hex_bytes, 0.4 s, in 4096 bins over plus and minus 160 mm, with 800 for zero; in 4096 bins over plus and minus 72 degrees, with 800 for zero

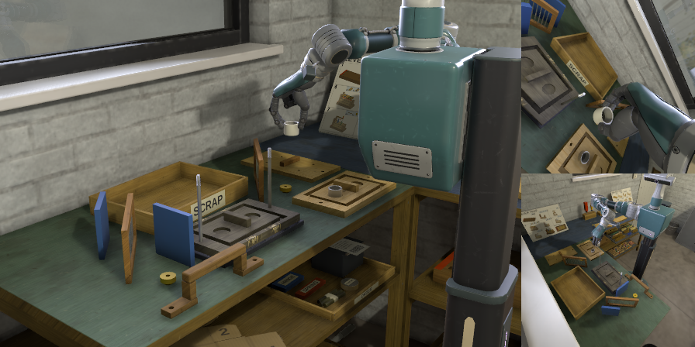R 70 396 1506, 8 98 19, -92 0 40, 30, tips 15 24 124, 24 69 125, 7 69 125, -10 43 56, -22 42 51. Base. Camera 1486, 0 33 94, 100 1 0

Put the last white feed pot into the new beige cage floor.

3CA60C8F67E17FD793D77800800800800800800800800800800800800800800800800800800
